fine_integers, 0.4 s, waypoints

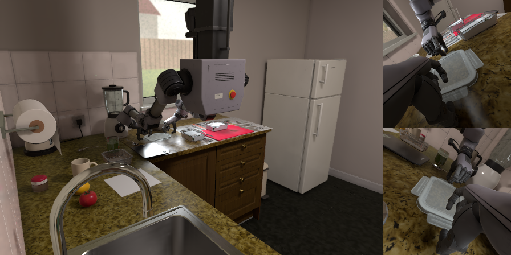R 594 -96 12, -7 22 -97, 18 96 21, 26, tips 15 18 108, 23 74 110, 5 43 75, -11 40 66, -27 38 59. L 597 93 11, -8 -22 -97, -16 97 -21, 25, tips 15 -19 108, 23 -74 109, 5 -44 74, -11 -40 66, -27 -38 60. Base. Camera -961 849 570, 77 -58 -27, -60 -80 0
59430,-9633,1181,-2691,-30257,-3334,2558,1547,1834,10810,2342,7441,10955,500,4344,7466,-1132,4037,6626,-2707,3774,5920,59662,9284,1129,2242,-30223,3321,2517,1511,-1877,10815,2340,-7418,10939,500,-4371,7429,-1128,-3993,6647,-2705,-3768,5972,0,0,0

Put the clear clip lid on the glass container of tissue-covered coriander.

59419,-9629,321,-2572,-30278,-3328,2497,1547,1842,10821,2369,7424,10951,500,4345,7477,-1124,4045,6626,-2712,3775,5893,59667,9270,285,2246,-30225,3322,2497,1570,-1899,10774,2323,-7344,10934,500,-4387,7404,-1125,-3994,6603,-2706,-3767,6042,55,-25,0
